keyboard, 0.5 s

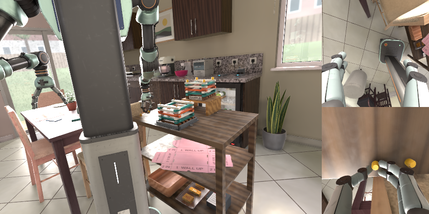R -135 367 1304, 0 100 0, -71 0 -71, 11, tips 0 -14 145, 12 15 146, -12 14 146. L -607 165 899, 0 100 0, 96 0 27, 126, tips 0 75 145, 12 -74 147, -12 -74 147. Base. Camera 385, -2 26 97, 100 9 0

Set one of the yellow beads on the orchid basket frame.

R> r12 s1 x4 index 0 -2 -1 middle 0 -1 0
